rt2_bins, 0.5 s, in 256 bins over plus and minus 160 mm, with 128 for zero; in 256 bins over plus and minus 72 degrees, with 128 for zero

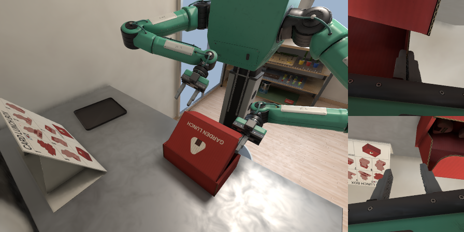R 480 -25 194, 81 3 -58, -21 95 -24, 50. L 512 247 126, 98 4 -19, -5 100 -6, 2. Base. Camera 940 350 570, -58 -54 -62, -68 73 0

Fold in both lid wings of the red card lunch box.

0 138 154 159 108 170 162 98 128 128 128 128 128 128 254 128 128 128
